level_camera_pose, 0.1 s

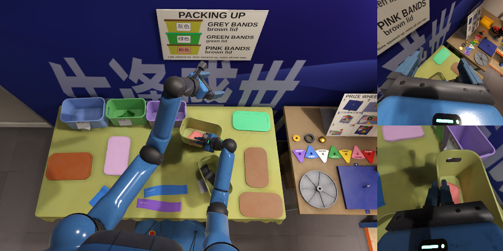R 46 1327 454, -69 64 35, 25 -24 94, 10. L 101 884 542, 67 61 42, 54 0 -84, 94. Base. Camera 2247, 0 93 38, 100 0 0
R512832364431564535525476594010 L525721385567561542554500416094 B500500500

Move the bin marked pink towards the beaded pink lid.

R502831357429564529518476595006
